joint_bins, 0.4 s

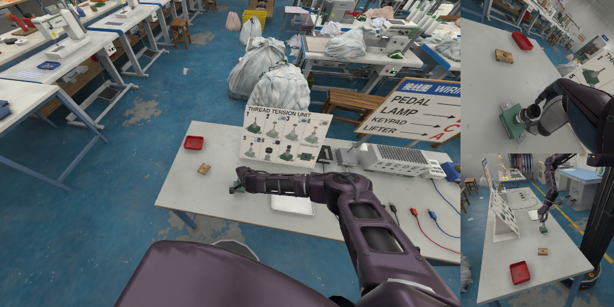R joints 62 8 -119 84 16 -44 85, 429 102 98, 0 0 -100, 81 59 0, 22, tips 12 15 104, 13 63 105, 5 36 62, -8 34 55, -18 33 50. Torso joints 871. Base. Camera 118 26 781, 52 21 -82, 37 -93 0

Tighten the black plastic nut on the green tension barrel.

128 128 128 128 128 128 128 43 128 130 128 128 126 128 128 128 128 128 128 128 128 128 128 128 128 128 128
